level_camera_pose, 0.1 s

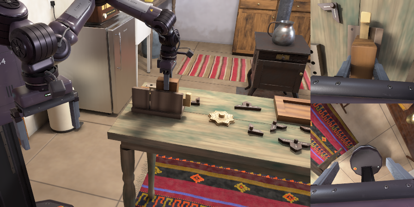R -230 377 538, 0 100 0, -72 0 -69, 110. L 61 527 1119, 1 100 0, -27 0 -96, 44. Base. Camera 660, 1 49 87, 100 -1 0
R442594385500600500428500431110 L515632530501600500473500404044 B500500500

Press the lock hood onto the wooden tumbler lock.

R443594385 L515632530500600500473500404034
